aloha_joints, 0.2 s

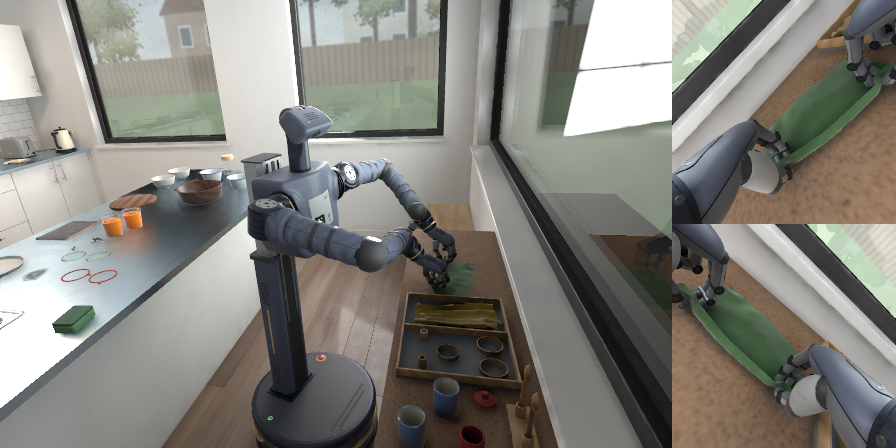R joints 79 -1 -106 95 35 -73 93, 471 151 14, 7 2 -100, 95 31 7, 4, tips 16 41 123, 23 60 125, 6 59 124, -10 41 60, -21 40 54. L joints 32 83 -59 126 30 -46 64, 447 341 14, 7 0 -100, -100 3 -7, 3, tips 16 -40 123, 23 -59 125, 6 -58 124, -10 -41 60, -21 -40 54. Torso joints 648. Base. Camera 822 -1077 768, -48 79 -37, 87 49 -7
[0.550, 1.453, -1.037, 2.193, 0.523, -0.795, 1.109, 0.03, 0.016, -0.040, 0.123, 0.023, -0.059, 0.125, 0.006, -0.058, 0.124, -0.010, -0.041, 0.060, -0.021, -0.040, 0.054, 1.384, -0.021, -1.847, 1.656, 0.610, -1.276, 1.619, 0.04, 0.016, 0.041, 0.123, 0.023, 0.060, 0.125, 0.006, 0.059, 0.124, -0.010, 0.041, 0.060, -0.021, 0.040, 0.054, 0.648, 0.000, 0.000, 0.000]

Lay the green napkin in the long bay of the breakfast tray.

[0.530, 1.466, -1.039, 2.205, 0.460, -0.774, 1.159, 0.00, 0.016, -0.045, 0.122, 0.022, -0.054, 0.124, 0.006, -0.055, 0.123, -0.010, -0.042, 0.059, -0.021, -0.040, 0.053, 1.380, -0.017, -1.856, 1.676, 0.572, -1.287, 1.645, 0.00, 0.016, 0.047, 0.121, 0.023, 0.055, 0.124, 0.006, 0.055, 0.123, -0.010, 0.041, 0.059, -0.021, 0.041, 0.053, 0.648, 0.000, 0.000, 0.000]
